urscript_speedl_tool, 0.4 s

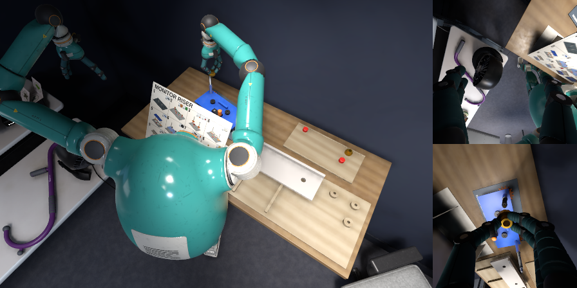R -47 816 940, -1 100 0, 83 1 56, 11, tips 0 -14 145, 12 12 146, -12 17 147. L -534 660 749, 0 100 -1, 99 -1 -14, 126, tips 0 75 145, 12 -74 147, -12 -74 147. Base. Camera 1876, -2 84 54, 100 3 0

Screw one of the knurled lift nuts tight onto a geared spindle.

speedl(in_tool([0.024, -0.003, 0.006, -0.10, -0.07, 0.00]), a=5) # right
rq_move(255) # right
set_thumb([0.000, 0.000, 0.000]) # right
set_index([0.000, 0.000, 0.000]) # right
set_middle([0.000, 0.000, 0.000]) # right
speedl(in_tool([0.000, 0.000, 0.000, 0.00, 0.00, 0.00]), a=5) # left
rq_move(0) # left
set_thumb([0.000, 0.000, 0.000]) # left
set_index([0.000, 0.000, 0.000]) # left
set_middle([0.000, 0.000, 0.000]) # left
set_base([0.000, 0.000, 0.000])
